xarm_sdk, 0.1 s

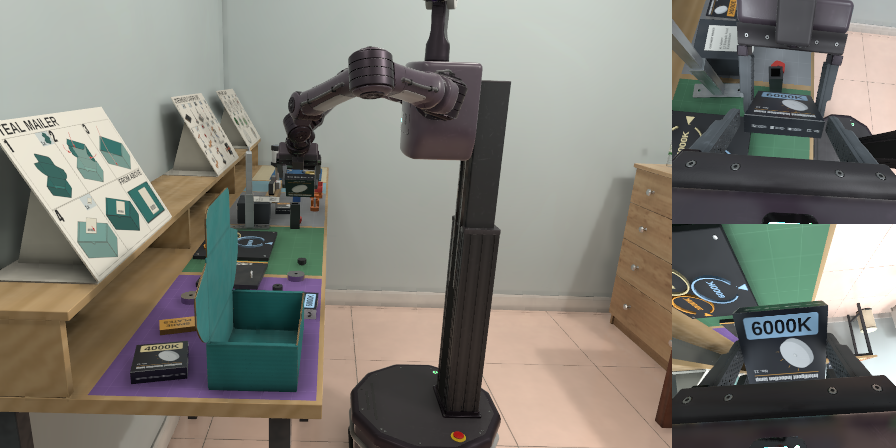R 449 -7 175, 0 74 -67, -100 0 0, 88. L 449 28 213, 0 -67 -74, -100 0 1, 98. Base. Camera 370 1581 504, -2 -96 -28, -100 1 3
right.set_servo_cartesian([448.5, -7.2, 175.5, 179.7, 48.0, -90.5])
right.set_gripper_position(680)
left.set_servo_cartesian([449.3, 28.2, 212.9, 179.6, -42.0, -89.6])
left.set_gripper_position(758)
base.move(0.0, 0.0, 0.0)

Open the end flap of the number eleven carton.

right.set_servo_cartesian([448.7, -7.2, 175.6, 179.5, 48.0, -90.6])
right.set_gripper_position(645)
left.set_servo_cartesian([449.2, 28.0, 212.7, 179.6, -42.0, -89.6])
left.set_gripper_position(742)
